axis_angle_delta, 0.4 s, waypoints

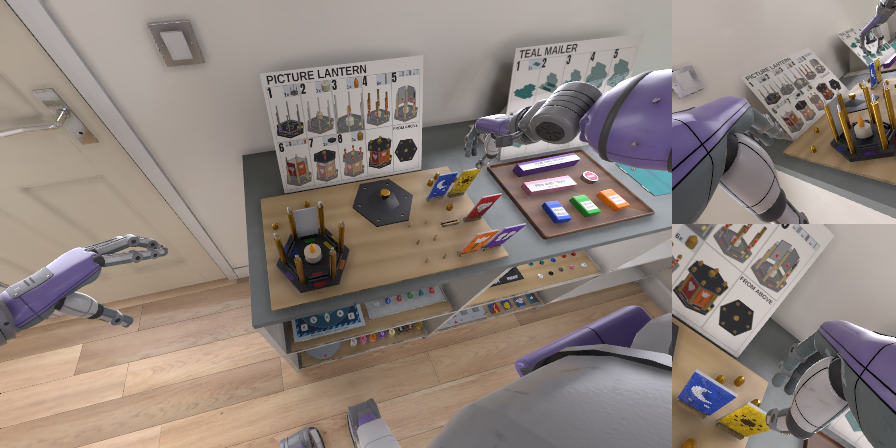R 448 -513 970, 6 -10 -99, 99 -15 7, 23, tips 15 28 124, 24 66 126, 7 66 125, -10 40 66. L 366 207 993, 12 -45 -88, -67 62 -41, 96, tips 15 12 123, 21 -106 124, 4 -106 125, -13 -107 122. Base. Head -21 55. Camera 99 -26 1400, 54 -20 -82, -35 -94 0

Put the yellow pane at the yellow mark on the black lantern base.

right position: 0.0 -0.4 -3.9; rotation: 0.12 -0.38 0.92 1.3; gripper: 2.3; thumb: 0.0 -0.1 0.0; index: 0.0 0.0 -0.1; ring: 0.0 0.0 0.0
left position: 0.0 0.0 0.0
base: 0.0 0.0 0.0
